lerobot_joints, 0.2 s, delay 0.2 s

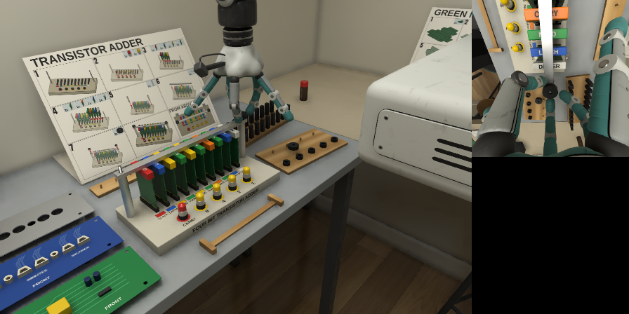R joints 1 36 111 0 32 55, 551 -4 138, 0 0 -100, 56 -83 0, 33, tips 0 -24 146, 109 -36 133, 14 20 146, -15 20 146, -109 -35 133. Torso joints 783. Base. Camera 29 490 441, 64 -58 -50, -69 -72 -4
{"j1.pos": 0.5, "j2.pos": 36.3, "j3.pos": 111.5, "j4.pos": -0.2, "j5.pos": 32.1, "j6.pos": 55.3, "grip.pos": 21, "thumb_x.pos": 0.0, "thumb_y.pos": -24.4, "thumb_z.pos": 146.4, "index_x.pos": 109.1, "index_y.pos": -35.8, "index_z.pos": 132.6, "middle_x.pos": 14.4, "middle_y.pos": 19.9, "middle_z.pos": 146.4, "ring_x.pos": -14.6, "ring_y.pos": 20.3, "ring_z.pos": 146.4, "little_x.pos": -108.5, "little_y.pos": -35.4, "little_z.pos": 133.0, "t1.pos": 782.6, "forward.pos": 0.0, "left.pos": 0.0, "turn_left.pos": 0.0}

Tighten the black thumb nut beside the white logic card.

{"j1.pos": 0.7, "j2.pos": 36.3, "j3.pos": 111.4, "j4.pos": 0.4, "j5.pos": 32.3, "j6.pos": 4.9, "grip.pos": 21, "thumb_x.pos": 0.0, "thumb_y.pos": -24.0, "thumb_z.pos": 146.4, "index_x.pos": 111.8, "index_y.pos": -36.6, "index_z.pos": 129.9, "middle_x.pos": 14.1, "middle_y.pos": 19.8, "middle_z.pos": 146.5, "ring_x.pos": -14.3, "ring_y.pos": 19.7, "ring_z.pos": 146.3, "little_x.pos": -112.8, "little_y.pos": -36.9, "little_z.pos": 129.1, "t1.pos": 782.6, "forward.pos": -0.1, "left.pos": 0.0, "turn_left.pos": 0.0}
